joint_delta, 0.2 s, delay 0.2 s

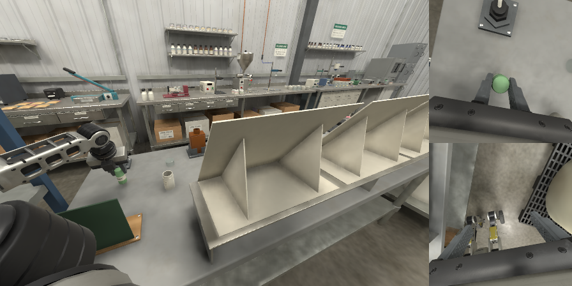R joints 135 53 -109 98 -61 104 -135, 400 -266 305, 0 0 -100, 0 -100 0, 110. L joints 108 120 -104 106 66 -78 47, 241 643 73, 19 32 -93, 86 -52 0, 29. Torso joints 345. Base. Camera 112 56 446, 70 54 -47, 61 -79 0

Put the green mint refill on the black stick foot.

R500499500499501501500500 L507422602367539422408471 B500500500
